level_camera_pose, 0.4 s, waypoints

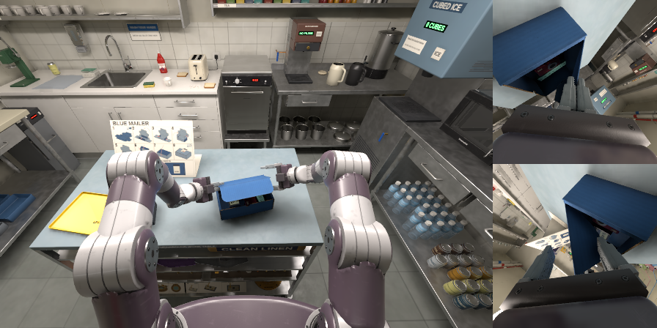R 86 641 586, -78 51 37, 14 72 -68, 82. L -113 646 545, 59 50 63, -14 -71 69, 7. Base. Head 0 43. Camera 1666, 0 69 72, 100 0 0
R521660396422551537514572432082 L472662386559550563486429569007 B500500500 E500500

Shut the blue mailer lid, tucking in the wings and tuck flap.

R533657397424552538515571431082 L472662386559550563486429569001
